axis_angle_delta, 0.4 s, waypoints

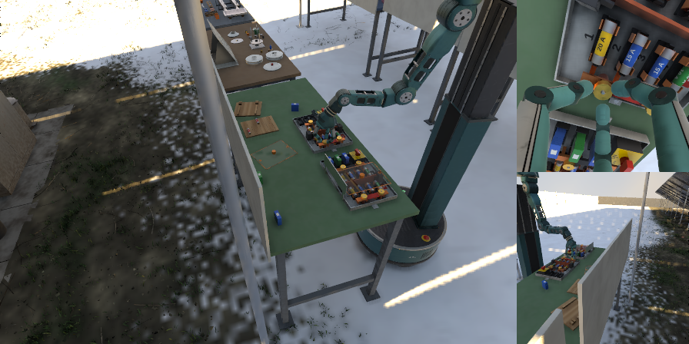R 535 -1 912, 0 0 -100, -99 -10 0, 27, tips 0 -23 151, 18 10 151, -19 11 151. Base. Camera 791 1235 1890, 6 -72 -69, -100 0 -9

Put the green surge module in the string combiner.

position: 0.0 0.0 3.1; rotation: -0.59 0.10 0.80 2.2; gripper: 3.4; thumb: 0.0 -0.3 0.1; index: 0.4 0.2 0.1; middle: -0.3 0.2 0.1
base: 0.0 0.0 0.0
